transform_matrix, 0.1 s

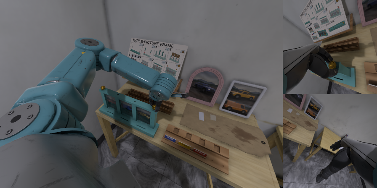R 396 -334 283, 0 0 -100, 100 0 0, 96, tips 15 -12 123, 21 106 124, 4 106 125. L 427 334 193, 1 -1 -100, -46 -89 1, 33, tips 15 -23 124, 21 -71 126, 4 -70 125. Base. Head 51 39. Camera 119 66 604, 49 60 -63, 77 -64 0
right matrix: 0.000 1.000 -0.001 0.396 1.000 0.000 -0.001 -0.334 -0.001 -0.001 -1.000 0.283; gripper: 0.096; thumb: 0.015 -0.012 0.123; index: 0.021 0.106 0.124; middle: 0.004 0.106 0.125
left matrix: 0.888 -0.460 0.006 0.427 -0.460 -0.888 -0.010 0.334 0.010 0.006 -1.000 0.193; gripper: 0.033; thumb: 0.015 -0.023 0.124; index: 0.021 -0.071 0.126; middle: 0.004 -0.070 0.125
base: 0.000 0.000 0.000
head: 0.883 0.688

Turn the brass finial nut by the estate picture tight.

right matrix: 0.000 1.000 0.000 0.396 1.000 0.000 0.000 -0.334 0.000 0.000 -1.000 0.283
left matrix: 0.997 -0.078 -0.001 0.428 -0.078 -0.997 -0.001 0.334 -0.001 0.001 -1.000 0.193
